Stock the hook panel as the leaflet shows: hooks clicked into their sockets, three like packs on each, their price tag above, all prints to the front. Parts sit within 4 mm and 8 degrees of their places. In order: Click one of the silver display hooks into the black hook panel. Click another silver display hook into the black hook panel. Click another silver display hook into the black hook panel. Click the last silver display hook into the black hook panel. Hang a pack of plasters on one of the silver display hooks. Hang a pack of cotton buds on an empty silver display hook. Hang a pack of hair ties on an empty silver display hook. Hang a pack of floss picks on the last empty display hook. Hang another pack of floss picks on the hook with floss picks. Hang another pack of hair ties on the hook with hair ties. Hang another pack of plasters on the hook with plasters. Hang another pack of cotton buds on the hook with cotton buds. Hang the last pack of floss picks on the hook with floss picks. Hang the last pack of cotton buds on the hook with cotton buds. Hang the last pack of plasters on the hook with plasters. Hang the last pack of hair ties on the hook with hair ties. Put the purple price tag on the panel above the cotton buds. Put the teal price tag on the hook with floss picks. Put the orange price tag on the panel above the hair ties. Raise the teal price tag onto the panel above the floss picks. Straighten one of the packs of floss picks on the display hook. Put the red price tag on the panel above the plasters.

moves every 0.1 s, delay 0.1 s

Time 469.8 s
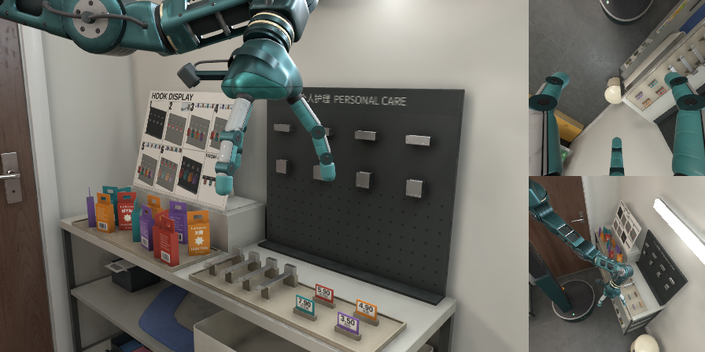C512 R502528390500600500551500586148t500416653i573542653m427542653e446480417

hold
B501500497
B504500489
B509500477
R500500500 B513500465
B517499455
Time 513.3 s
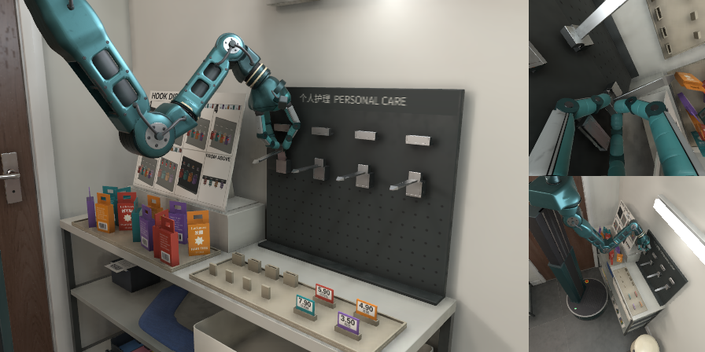C512 R509538513518596519403514520013t500480651i504502645m482510651e443527472

R503508504497500503500m513491493
R501501501500500500500m513491494
R501501501500500500500m513491494
Rm513491493
Rm513491493
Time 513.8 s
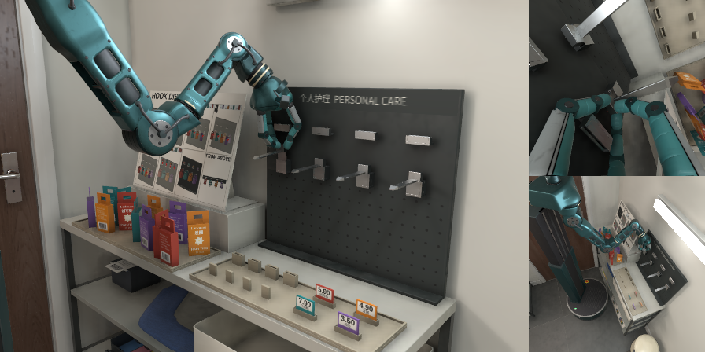C512 R510538514517597518403513520014t500480651i504502645m482510651e445526473

R499499500m513491493
Rm513491493
R500499500500500501500m513491493
R501500501499500501500m513491493
R501501502m513491493
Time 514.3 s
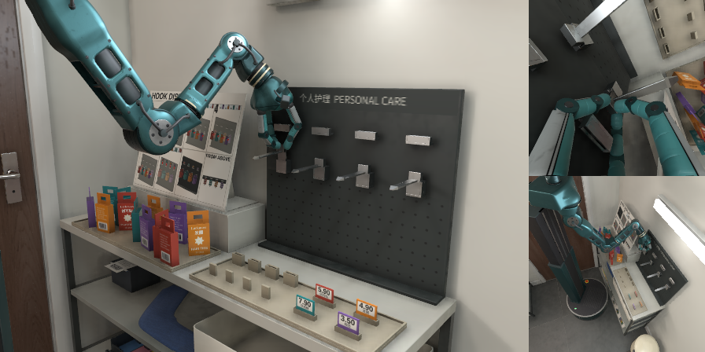C512 R510538514516597517403512520014t500480651i504502645m482510651e445525474

R500503501m513491493
R499505500m513490493
R499506500m513490493
R500506500m513490493
R500506501m513490493
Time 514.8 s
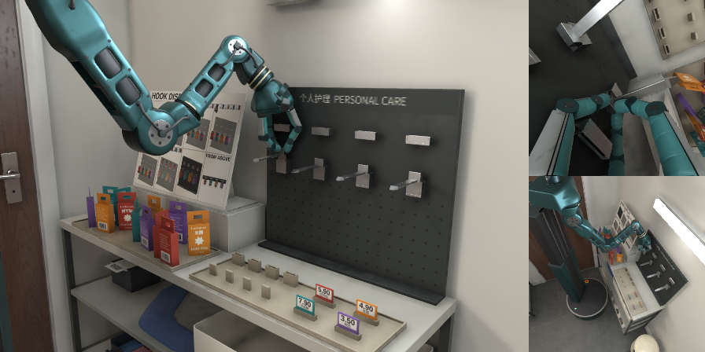C512 R510540514516597516403512520014t500480651i504502645m482510651e444525474

R500507501m513490493
R500506501m513490493
R500506501m513490493
R499505501m513490493
R499504501m513490493
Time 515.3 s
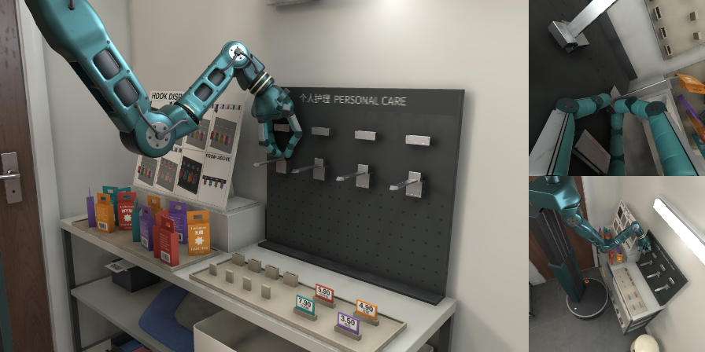C512 R510543514516597516403512520013t500480651i504502645m482510651e443526473

R499504501m513490493
Rm513490493
Rm513490493
Rm513490493
Rm513490493
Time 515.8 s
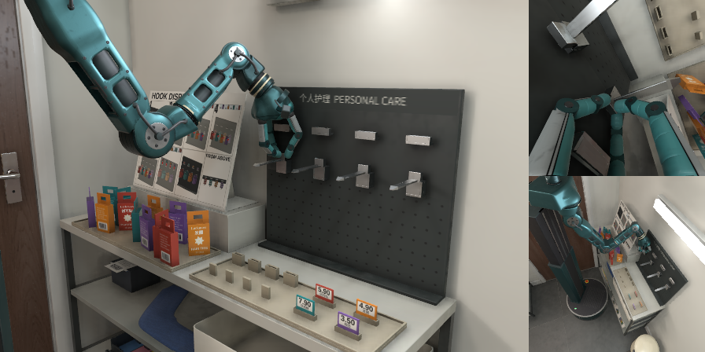C512 R511543514516597517403513520013t500480651i504502645m482510651e443527472

Rm513490493
Rm513490493
R499501501m513490493
R498499501m512490493
R498497501m512490494
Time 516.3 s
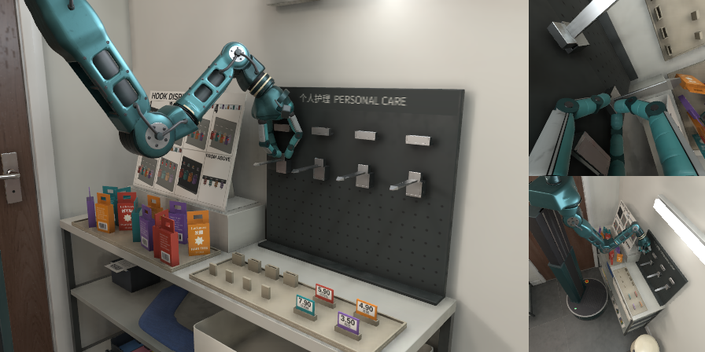C512 R511543514516597517403513520013t500480652i504502645m482510651e443527472

R499496501m512490494
Rm512490494
Rm512490493
Rm512490493
Rm512490493
R499499500500500500500t500512494m512490493
Rm512490493
R499499500m512490493
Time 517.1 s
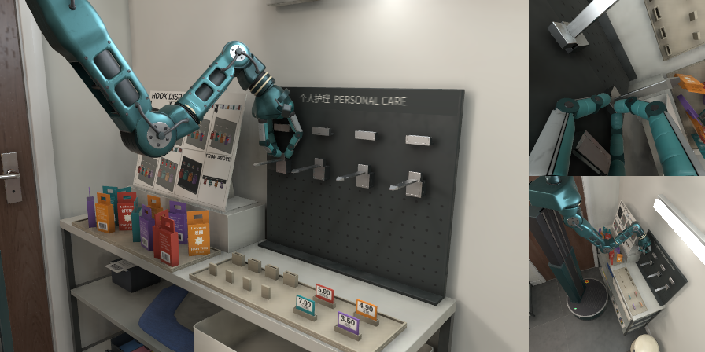C512 R511543514515598516403512520014t500480652i504502645m482510651e444526473

Rt500511495m512490493
Rm512490493
Rm512490493
Rm512490493
Rm512490493
R499500500t500509496m510492495
Rt500504499m504497498
Rt500499500m499500500
Rt500499500i501501500
Rt500498499i502501500m499501500
Ri503502501m498501500
Rt500498500m498501500
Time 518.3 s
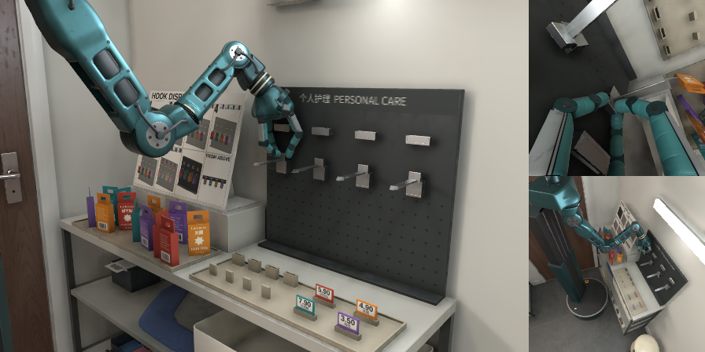C512 R510543514515598516403512520019t500477652i506503646m480511652e444526473

Ri502501500
R500499499t500499500m501500500
R496495495
R490491490i508505503m500500501
R480487483498499497500i511506505m499501500
R470484478495497495500t500501501i509505507m501500501
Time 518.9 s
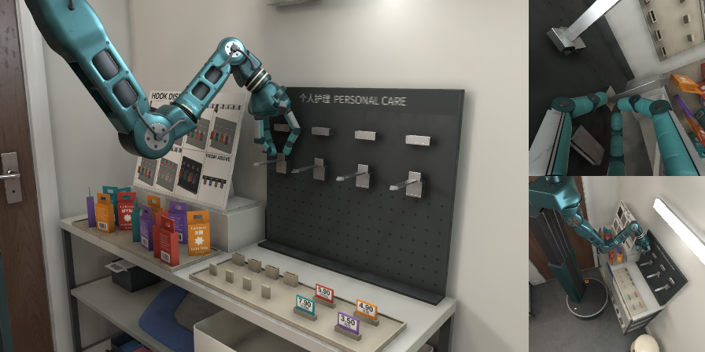C512 R508540511516597516403513520024t500475652i511506647m480512652e443527472

R459486485493494494500t500503501i505503504m503498500
R450491497492491495500t500504501
R443499513493487498500t500502499i497498499m503498499
R439506525494485501500t500506498i492495497m508495497
R439512531495484503500t500501500i500500501m500500501
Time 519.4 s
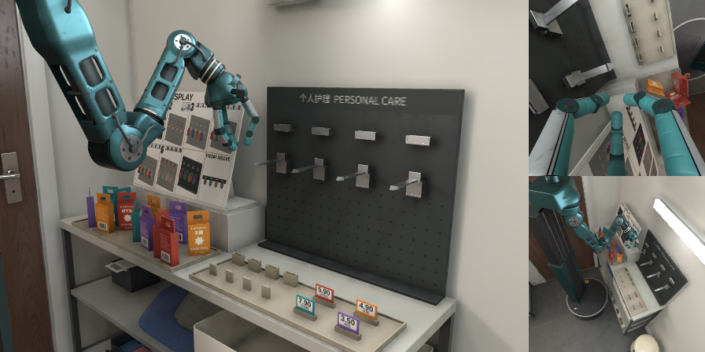C512 R483536509522597508403522502024t500479652i516510652m483510652e429533469

R441516534497483505500i503502501m498501501
R441519534497484506500
R441520534497484506500
R442522534497484507500
R442524534497485507500
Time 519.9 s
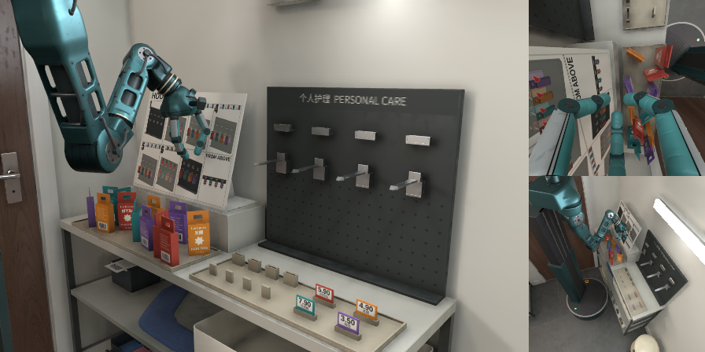C512 R451545526513599507405514472024t500480652i518510652m482510653e417534470

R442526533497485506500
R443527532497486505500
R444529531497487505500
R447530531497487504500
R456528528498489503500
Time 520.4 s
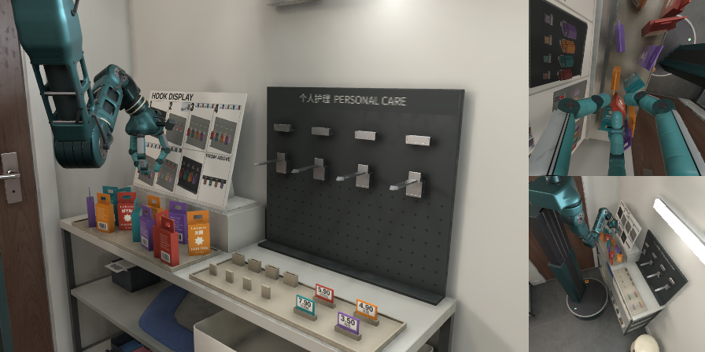C512 R421559543503600502414503449025t500480652i518510652m482510653e409533474

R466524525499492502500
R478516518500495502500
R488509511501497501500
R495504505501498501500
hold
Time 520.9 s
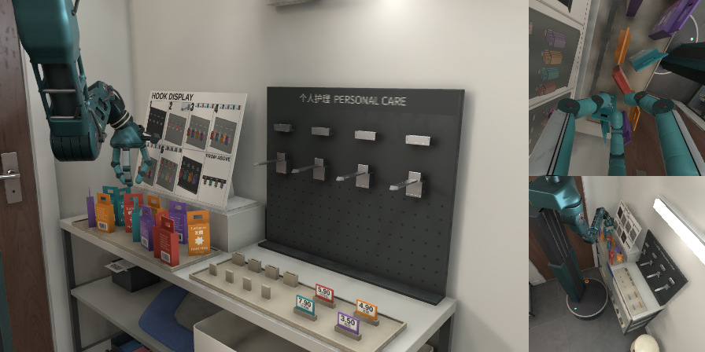C512 R408568553501600500420500439025t500480652i518510652m482510653e404530480

hold
R506500496
R512500493
R514502492
R513504494500501500500
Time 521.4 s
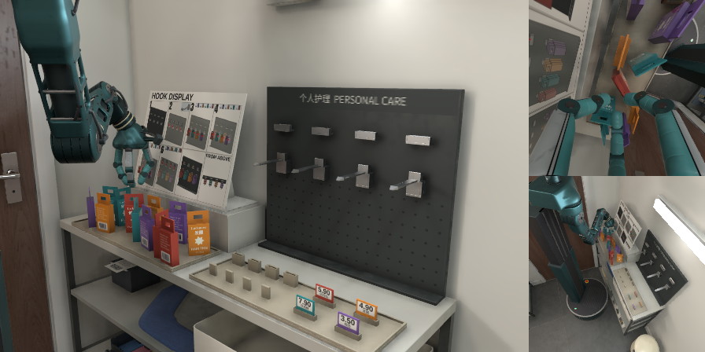C512 R411569551500600500421500439025t500480652i518510652m482510653e405531478

R508503496
hold
R500500500
hold
R500501500
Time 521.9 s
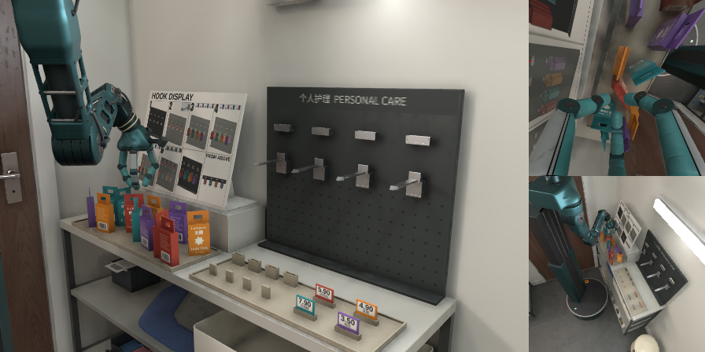C512 R414570550500600500420500440025t500480652i518510652m482510653e406532476

R500504500
R500508500
R499513500
R499516500
R500513499
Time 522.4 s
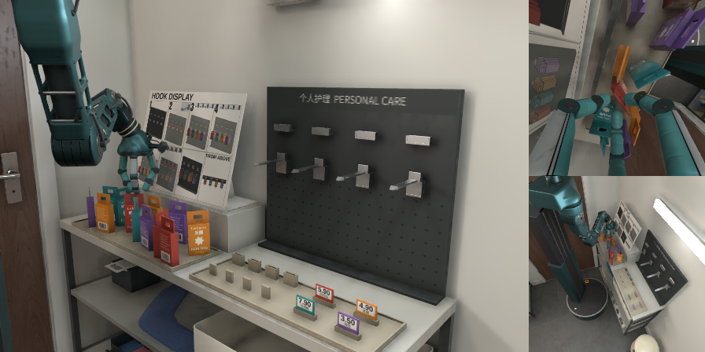C512 R413574550500600500420500440025t500480652i518510652m482510653e406532476

R500507499
hold
R500500500
Rt500503500i498499500m503498500
Rt500505500i496498500m505497500
Rt500505500i496498500
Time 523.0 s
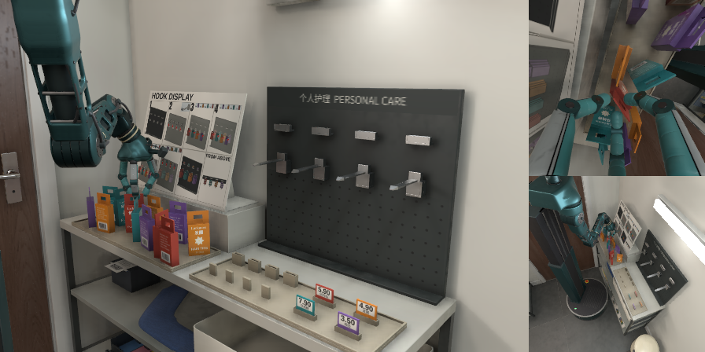C512 R413577550500600500420500440024t500480652i518510652m483510653e406533475

Rt500505500i496497500m505497500
Rt500505500i496497500m505497500
Rt500505500i496497500m505497500
Rt500505500i495497500m505497500
Rt500505500i495497500m505497500
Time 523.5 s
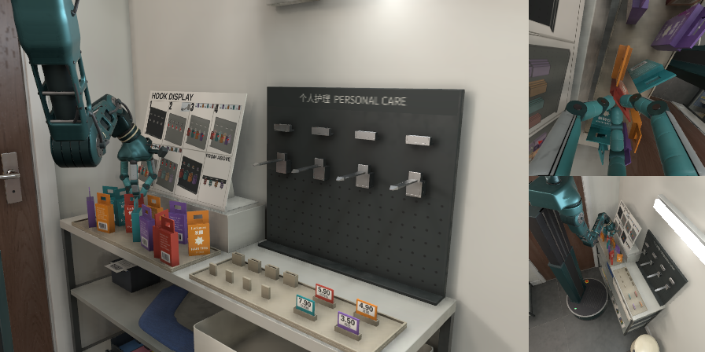C512 R413577550500600500420500440008t500489653i512507653m490506653e406533475

Rt500503500i499500500m505497500
Rt500503498i495497497m505497497
Rt500506496i490494494m508495494
Rt500508494i488493492m511494491
Rt500508496
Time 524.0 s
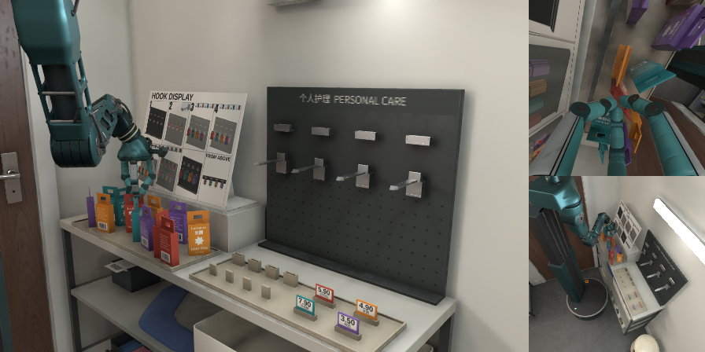C512 R413577550500600500420500440002t500492652i510506653m493504653e406533475

R500499500t500507496m510494493
R500491500
R500482500
R499472500501500500500
R498465501501498500500
